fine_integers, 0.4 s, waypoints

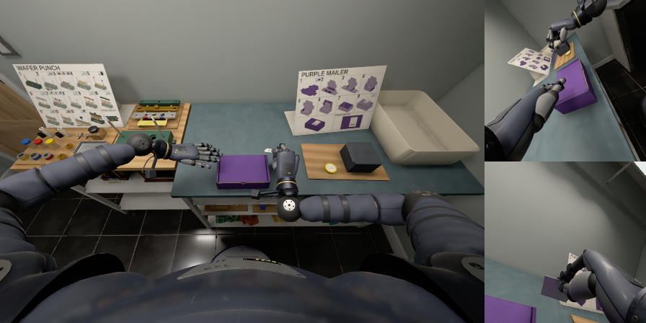R 486 -125 1045, 82 7 -57, 57 -16 80, 0, tips 15 39 124, 23 50 125, 6 51 124, -10 43 56, -22 42 51. L 464 179 972, 4 -17 -98, -26 95 -17, 28, tips 56 -104 74, 27 -140 101, 4 -153 102, -18 -145 97, -40 -122 85. Base. Head 0 57. Camera 120 0 1547, 54 0 -84, 0 -100 0
48634,-12508,104492,17906,15709,9968,0,1473,3886,12370,2313,4967,12540,602,5140,12383,-992,4344,5561,-2178,4219,5089,46449,17884,97167,-4138,30813,-2689,2762,5609,-10380,7432,2671,-13983,10147,448,-15301,10230,-1770,-14472,9738,-4009,-12243,8489,0,0,0,-13,9958

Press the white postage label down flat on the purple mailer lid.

46458,-2189,103825,15277,18815,12068,0,1607,4458,12168,2354,5042,12465,537,4860,12280,-1005,4373,5542,-2137,4219,5088,47679,16362,96208,-3028,30963,-2698,2776,5554,-10391,7437,2638,-14285,9744,439,-15298,10235,-1791,-14405,9794,-3976,-12211,8557,6,0,3,-11,9954
